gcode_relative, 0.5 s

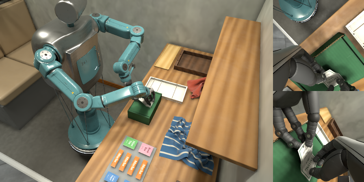R 581 -32 88, 26 4 -97, -2 100 3, 16, tips 15 32 125, 21 62 125, 4 62 125. L 513 -30 101, 90 -1 -44, 44 15 89, 0, tips 15 -39 125, 21 -50 125, 4 -54 125. Base. Camera 829 -778 965, -29 64 -71, 91 42 0

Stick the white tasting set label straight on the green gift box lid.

T1 G91 G1 X-0.3 Y0.5 Z-3.5 A0.0 B0.0 C0.0 S16.4
T1 M100 (thumb) -0.1 -0.7 -1.1
